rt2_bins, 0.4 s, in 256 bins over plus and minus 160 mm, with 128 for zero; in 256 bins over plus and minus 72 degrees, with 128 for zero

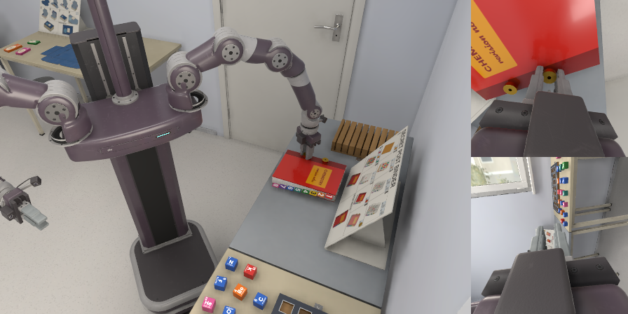R 220 -340 220, 81 56 -19, -9 -20 -98, 17. L 153 623 56, 0 0 -100, -99 -13 0, 23. Base. Camera 1051 -42 1016, -70 27 -66, 40 92 -5

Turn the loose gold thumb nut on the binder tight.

0 128 128 128 128 128 128 208 128 128 128 128 128 214 156 128 128 128
